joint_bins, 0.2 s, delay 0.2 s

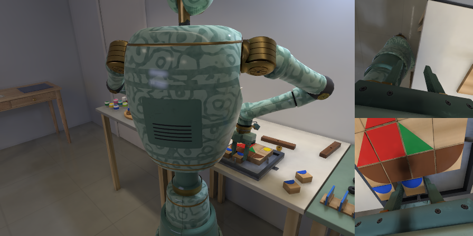R joints 54 54 -108 126 67 -75 -45, 202 -204 39, -12 9 -99, -52 -86 -1, 49. L joints 57 37 -98 123 79 -99 -5, 273 126 86, 1 1 -100, 81 -58 1, 49. Torso joints 451. Base. Camera -774 -186 628, 89 25 -38, 25 -97 -4

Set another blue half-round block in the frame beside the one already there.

124 128 131 129 115 138 128 113 128 129 128 127 128 129 126 115 128 128 128 128
